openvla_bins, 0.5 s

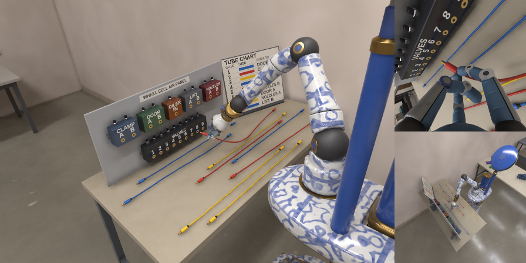R 62 16 1339, -47 54 69, 72 69 -5, 14, tips 0 28 100, 5 -1 141, -12 1 144. Base. Camera 814, -9 -85 -51

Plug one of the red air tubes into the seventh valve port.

110 130 153 131 169 152 22 128 128 128 128 128 128 128 128 128 128 128 128
